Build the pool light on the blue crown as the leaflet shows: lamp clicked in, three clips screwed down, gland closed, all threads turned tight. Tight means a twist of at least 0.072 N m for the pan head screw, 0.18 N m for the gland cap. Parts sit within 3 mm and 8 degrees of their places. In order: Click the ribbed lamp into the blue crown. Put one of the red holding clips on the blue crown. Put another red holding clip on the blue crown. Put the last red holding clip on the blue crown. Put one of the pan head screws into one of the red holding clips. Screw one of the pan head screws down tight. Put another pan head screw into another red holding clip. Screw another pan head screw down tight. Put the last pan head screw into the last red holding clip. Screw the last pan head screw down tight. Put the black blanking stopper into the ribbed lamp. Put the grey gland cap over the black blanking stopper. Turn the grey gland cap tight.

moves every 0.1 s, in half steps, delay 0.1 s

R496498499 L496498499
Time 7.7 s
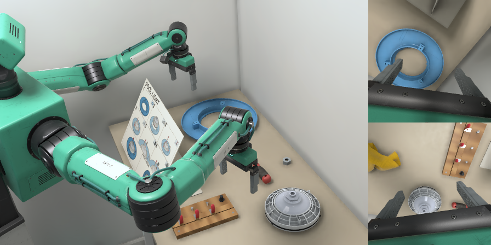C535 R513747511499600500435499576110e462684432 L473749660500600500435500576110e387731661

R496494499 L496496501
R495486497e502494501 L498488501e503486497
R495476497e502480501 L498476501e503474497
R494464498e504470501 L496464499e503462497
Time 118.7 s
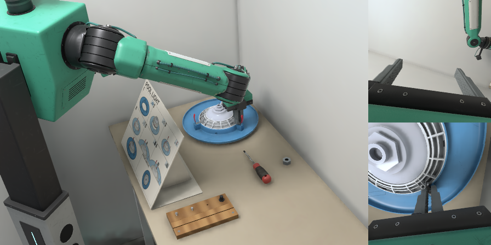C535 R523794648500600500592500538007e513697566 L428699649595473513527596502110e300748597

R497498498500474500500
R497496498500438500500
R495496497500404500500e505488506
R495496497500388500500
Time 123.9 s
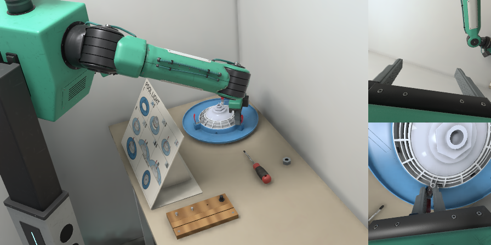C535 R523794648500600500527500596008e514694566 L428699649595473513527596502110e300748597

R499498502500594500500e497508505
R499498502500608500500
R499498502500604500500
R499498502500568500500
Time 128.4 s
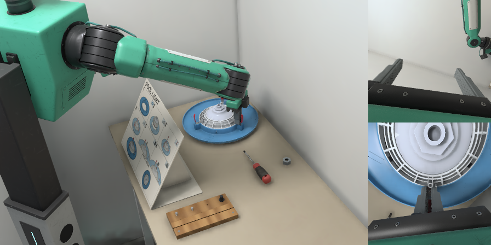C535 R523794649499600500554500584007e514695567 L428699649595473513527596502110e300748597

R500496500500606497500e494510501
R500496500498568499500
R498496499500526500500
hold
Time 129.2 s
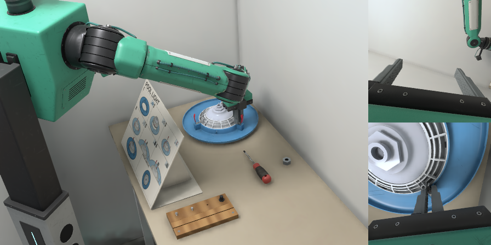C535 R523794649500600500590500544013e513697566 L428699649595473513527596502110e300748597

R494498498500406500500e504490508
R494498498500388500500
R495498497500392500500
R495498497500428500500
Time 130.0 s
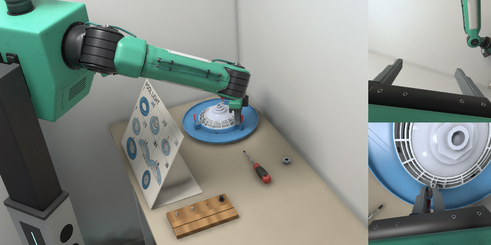C535 R523794649500600500523500597013e514695566 L428699649595473513527596502110e300748597

R497498500500532500500
R499496502500564500500e498502506
R499496502500594500500
R499496502500608500497
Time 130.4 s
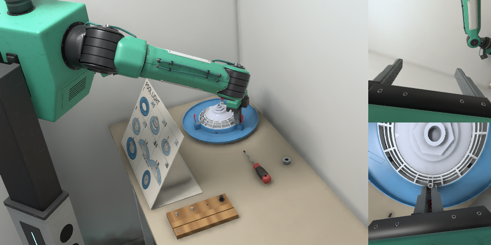C535 R523794649500600500554500584008e514695567 L428699649595473513527596502110e300748597

R500496500500604500506
R500496500500568500500
hold
hold
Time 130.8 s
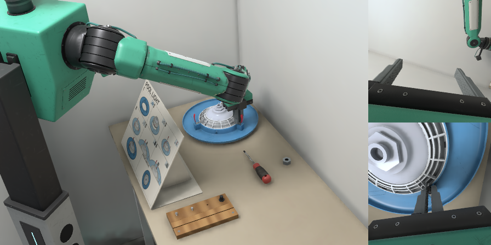C535 R523794649499600500592501539008e513697566 L428699649595473513527596502110e300748597

hold
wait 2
R497496498501490498510
R497496498501474498505e504492508
R496498499498438499500
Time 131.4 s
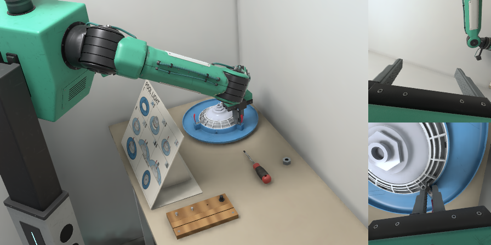C535 R523794649500600500590500544018e513697566 L428699649595473513527596502110e300748597

R496498499498404499500
R495498497500388500500
R496498495500392500500e505488503
R496498495500430500500
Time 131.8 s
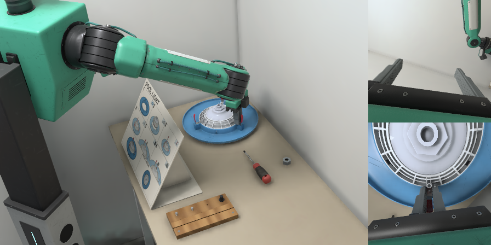C535 R523794649500600500543500591013e514695567 L428699649595473513527596502110e300748597

R496498499500472500500
hold
R497496500
R498496499500504500495
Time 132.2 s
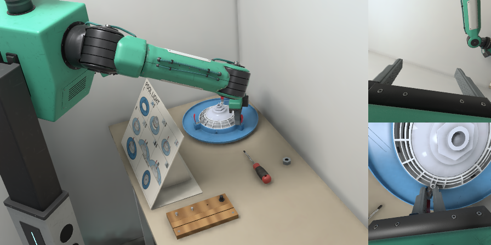C535 R523794649500600500522500598013e514694567 L428699649595473513527596502110e300748597

R498496499500514500500
R497498500500530500500
R497498500500564500497
R499498502500594500500
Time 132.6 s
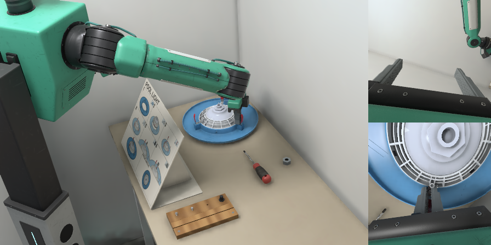C535 R523794649500600500538500593007e514695567 L428699649595473513527596502110e300748597

R499498502500608500500e495510504
R500498500500604500500
R500498500500568500500
R498498499500526500500
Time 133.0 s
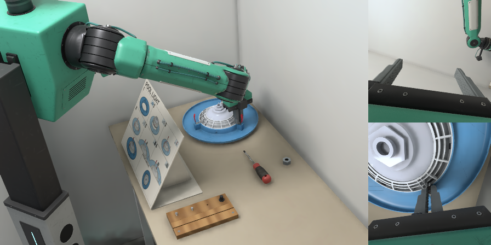C535 R523794649500600500590500544007e513697566 L428699649595473513527596502110e300748597

hold
hold
R498496499500488500506
R497494500500472500500
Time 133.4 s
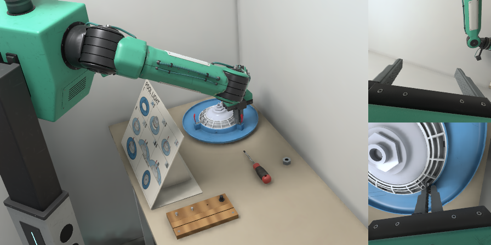C535 R523794649500600500592500540007e513697566 L428699649595473513527596502110e300748597

R496494499500438500500
R494494498500406500500e505486506
R495496497500388500500
R498496496500392500500
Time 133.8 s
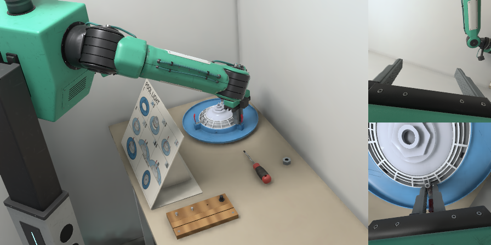C535 R523793649500600500560500580013e514696567 L428699649595473513527596502110e300748597

R498500496500430500500
R498500499500472500500
hold
hold
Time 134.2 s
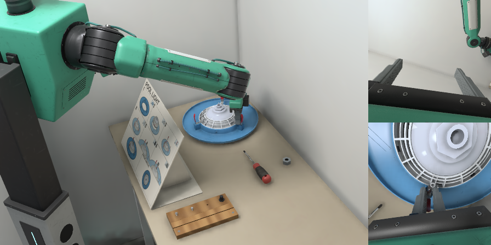C535 R523794649500600500522500598013e514695567 L428699649595473513527596502110e300748597

R497498500
hold
R498498499500502500495
R498498499500514500500
R497498500501530498500
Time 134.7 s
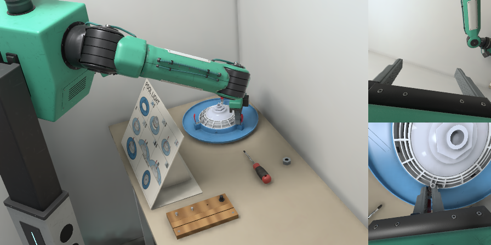C535 R523794649499600500523500597008e514695567 L428699649595473513527596502110e300748597

R497498500501564498500e498502503
R499496502500594500497
R499496502500610500500
R500496500500604500500
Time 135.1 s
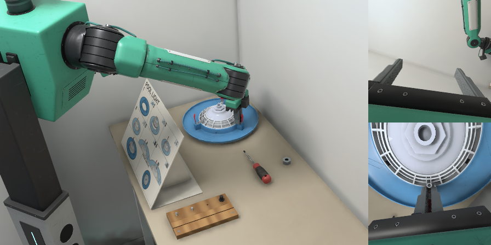C535 R523794649500600500561500579007e513695567 L428699649595473513527596502110e300748597

R498496499500566500500
R498496499500526500500
hold
hold
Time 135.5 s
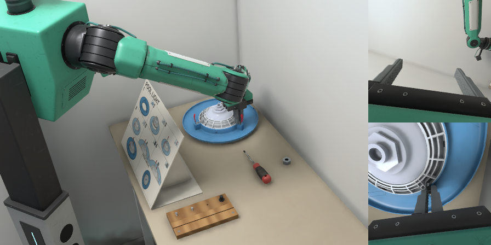C535 R523794650499600500592501540007e512698566 L428699649595473513527596502110e300748597

R497496500500490500506e503492507
R496494499500474500500
R496492499500436500500
R495494497500404500500
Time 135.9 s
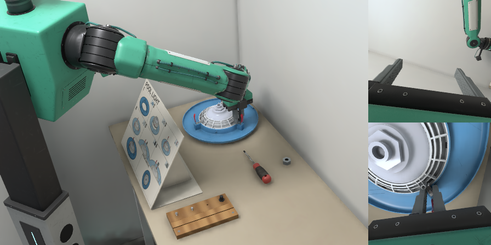C535 R523794650499600500588501547013e513696567 L428699649595473513527596502110e300748597

R495496497500388500500e505488506
R495498497500390500500
R497500498500428500500
R498502499
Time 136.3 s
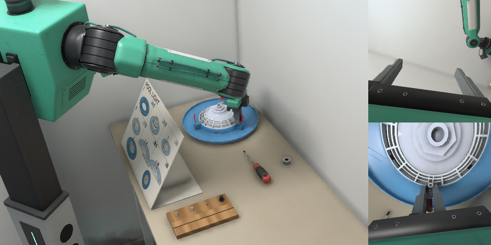C535 R523794649500600500533500595013e514694567 L428699649595473513527596502110e300748597

hold
hold
hold
R496498499500500500487
hold
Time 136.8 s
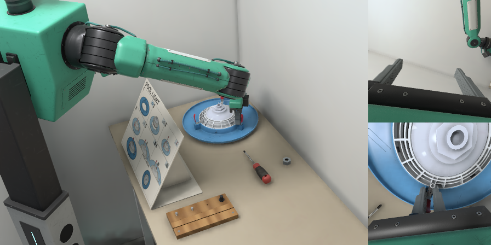C535 R523794649500600500522500598013e514694567 L428699649595473513527596502110e300748597

hold
hold
R498498499500508500500
R497498500500522500500
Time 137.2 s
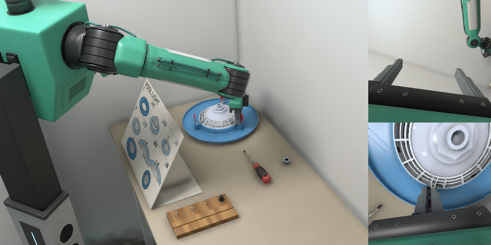C535 R523794649500600500522500598007e514694567 L428699649595473513527596502110e300748597

R497500500501550498500
R499500502501582498500e496506502
R499500502500602500500
R499500502500608500500
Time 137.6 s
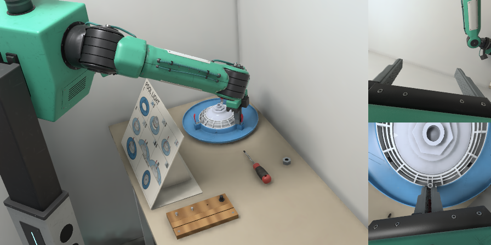C535 R523794649500600500554500584007e514695567 L428699648595473513527596502110e300748597

R500500500500586500500
R498500499500542500500
hold
hold
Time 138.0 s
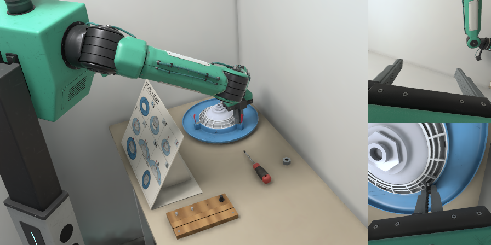C535 R523794650500600500591501541007e513697567 L428699649595473513527596502110e300748597

R497498498500500500510
R497496498500498500506
R498494499500490500500
R497492500501474498500
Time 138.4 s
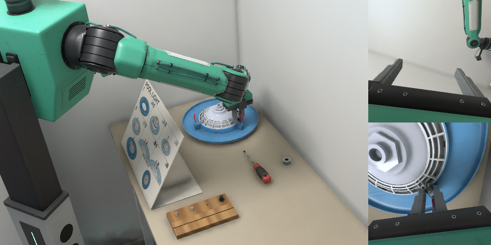C535 R523794650499600500591501541017e513697567 L428699649595473513527596502110e300748597

R496494499501438498500e505488506
R494496498500404500500
R497496498500388500500
R496496495500392500500
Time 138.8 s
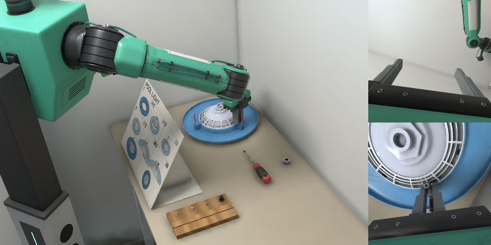C535 R523794650500600500567500574013e514695567 L428699649595473513527596502110e300748597

R498498496500430500500
R497502498500472500500
hold
hold
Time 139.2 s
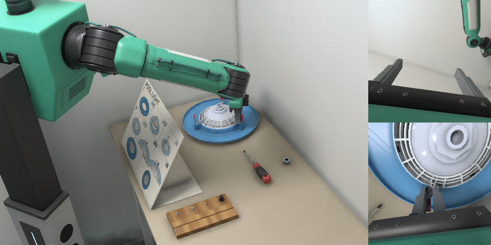C535 R523794649500600500521500598013e514695567 L428699648595473513527596502110e300748597

hold
R497498500500502500487
hold
hold
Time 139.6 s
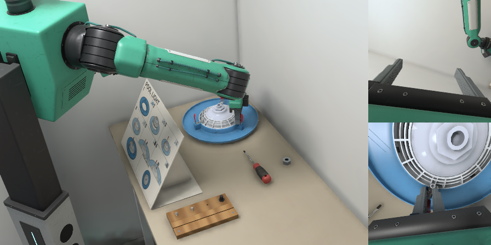C535 R523794649500600500522500598008e514695567 L428699649595473513527596502110e300748597

hold
R498498499500508500500e501496508
R497498500500522500500
R497500500500550500500
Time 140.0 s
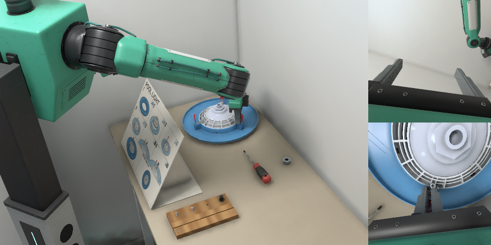C535 R523794649500600500526500597007e514695567 L428699649595473513527596502110e300748597

R499500502500580500500
R499500502500602500500
R500500500500610500500e495510504
R500498500500586500500
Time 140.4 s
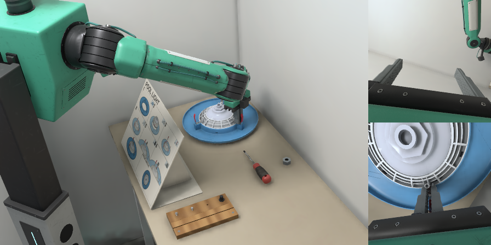C535 R523794650500600500576500565007e513696567 L428699649595473513527596502110e300748597

R498498499500544500500
hold
hold
R497498498500500500510
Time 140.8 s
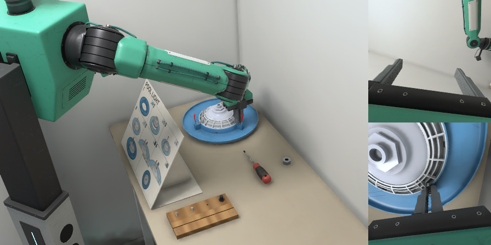C535 R523794650499600500591501541007e513697567 L428699649595473513527596502110e300748597

R497496498500500500506
R498494499501490498500
R497492500501474498500
R497494500500438500500
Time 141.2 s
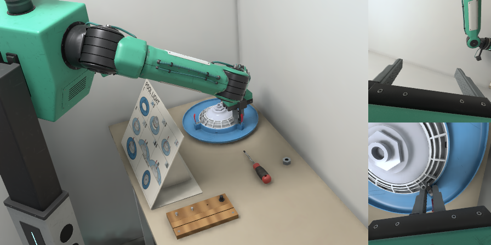C535 R523794650500600500589500545013e513697567 L428699649595473513527596502110e300748597

R496496499500406500500
R495496497500390500500e506488509
R496496495500392500500
R497498498500432500500
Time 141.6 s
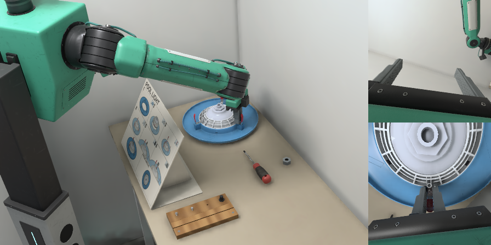C535 R523794650500600500541500591013e514695567 L428699649595473513527596502110e300748597

R496502499500474500500
hold
R498500499500500500500
hold
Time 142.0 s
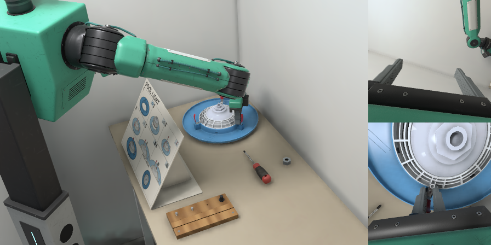C535 R523794650500600500522500598013e514694568 L428699649595473513527596502110e300748597

hold
R498496499500500500487
hold
hold
hold
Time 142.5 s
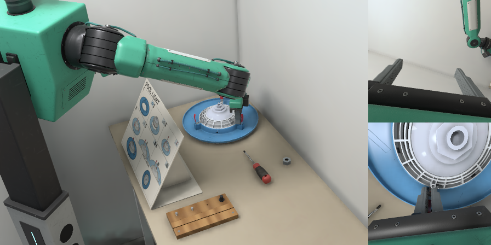C535 R523794649499600500522500598007e514694568 L428699649595473513527596502110e300748597

R497496500500502500500
R497498500500516500500
R497498500498534499500
R499498502500566497500
R499498502501594498500e496508502
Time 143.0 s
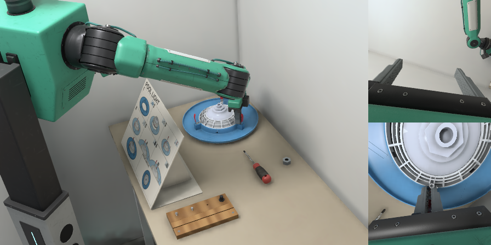C535 R523794650500600499538501592007e514695568 L428699649595473513527596502110e300748597

R499498502503606500500
R500498500500602500500
R498498499500568500500
hold
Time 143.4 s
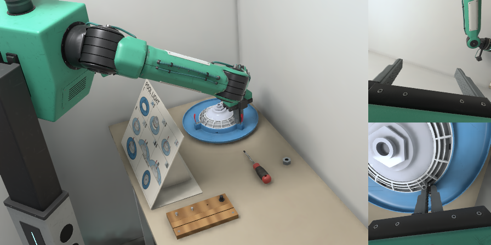C535 R523794650500600500589501545007e513697567 L428699649595473513527596502110e300748597

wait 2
R497498500500500500500
hold
R497498500500500500510
R498496499500500500507
R498494499500494500500
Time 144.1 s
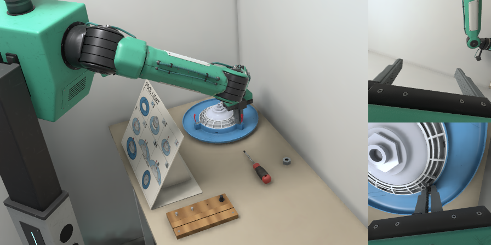C535 R523794650500600500591500541012e512698567 L428699648595473513527596502110e300748597

R497494498500484500500
R495494497500458500500e504490505
R495494497500420500500
R497494498500394500500
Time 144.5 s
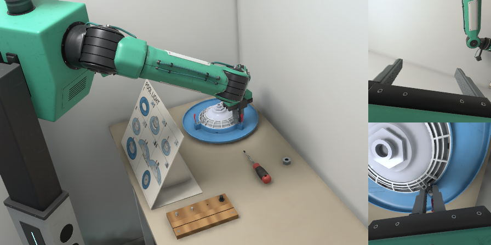C535 R523794650500600500585501553013e513697567 L428699649595473513527596502110e300748597

R495498497500384500500
R495498497500408500500e505490506
R497500498500454500500
R498500499
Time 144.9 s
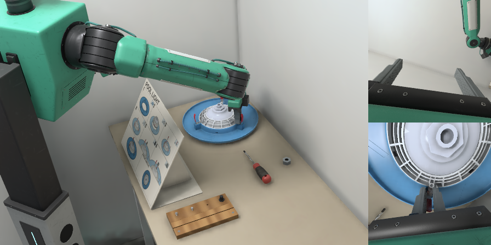C535 R523794649500600500526500596013e514694567 L428699649595473513527596502110e300748597

hold
hold
hold
R498498499500500500487
hold
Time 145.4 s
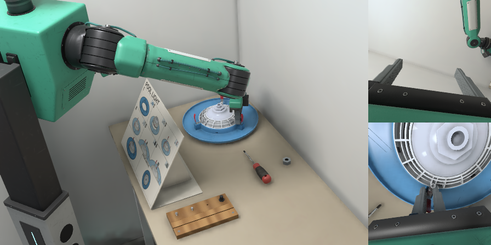C535 R523794649500600500521500598013e514694568 L428699649595473513527596502110e300748597

hold
hold
R497498500500508500500
R497500500500524500500
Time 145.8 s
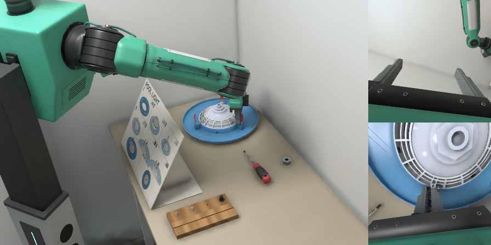C535 R523794649500600500521500598007e514694568 L428699649595473513527596502110e300748597

R497500500500550500500
R499500502501582498500
R499500502501604498500e493510503
R499500502500610500500
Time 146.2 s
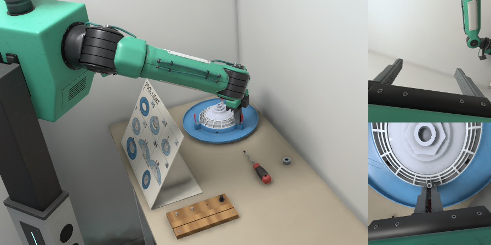C535 R523794650500600500561500579007e514696567 L428699649595473513527596502110e300748597

R500500500500586500500
R498500499500546500500
hold
hold
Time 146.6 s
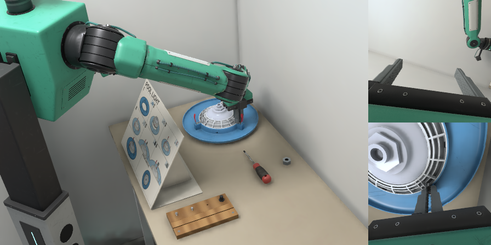C535 R523794650500600500591500541006e513697567 L428699649595473513527596502110e300748598

R497500498500500500516
hold
hold
hold
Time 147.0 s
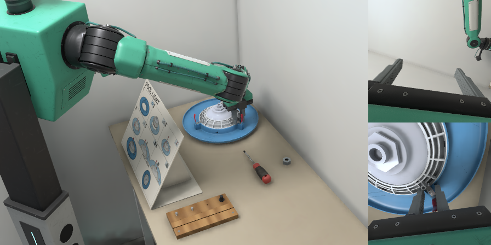C535 R523795650500600500591500541022e512697567 L428699649595473513527596502110e300748597

R497492500
R496470502
R494444501
R494424498
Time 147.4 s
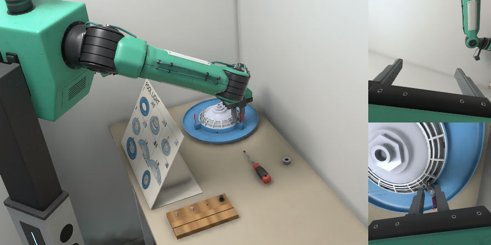C535 R523791650500600500591500541022e513696566 L428699649595473513527596502110e300748597

R490420490500494500500e522462479
R487442456498466499500e525460454
R483472417498432499500e524462429
R481496388499412502500e519464408
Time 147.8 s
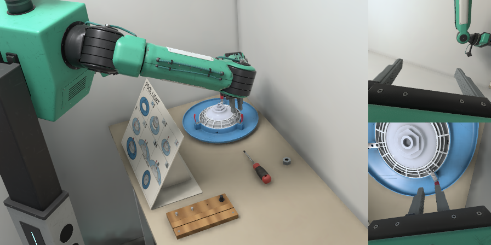C535 R521778645500600500584500555022e518689560 L428699649595473513527596502110e300748597

R480506373499404502500e513460402
R478512372499402502500e508458405
R478510372500400500500
R477510373500400500500
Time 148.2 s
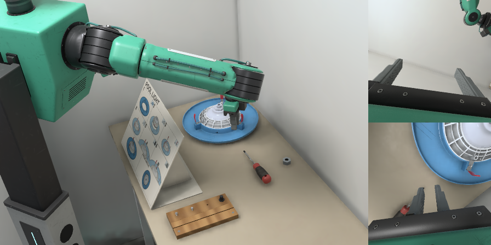C535 R518779619500600500528500596022e521680539 L428699648595473513527596502110e300748597

R478510372499402502500
R480510373497402500500
R480510373497402500500
R474512371499400502500
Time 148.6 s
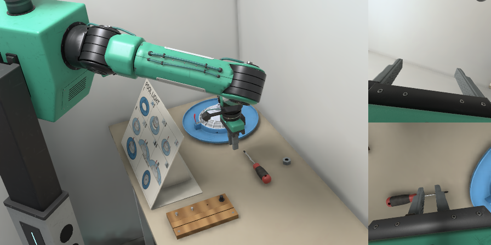C535 R514782592500600500458500591022e520670521 L428699649595473513527596502110e300748598

R471512372500400500500
R466510375500400500500
R461510379498402499500
R450510384498402499500
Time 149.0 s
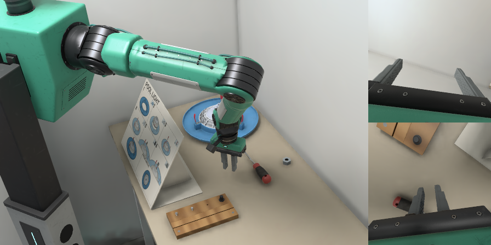C535 R507784565500600500408500539022e516658507 L428699648595473513527596502110e300748598

R438510390497406500500
R420510402499432502500
R407512414500462500500
R396510439500486500500
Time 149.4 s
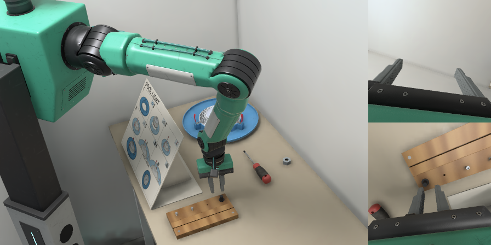C535 R493787543500600500401500483022e514651502 L428699649595473513527596502110e300748598

R396510463
R418516484
R446522496
R473516500
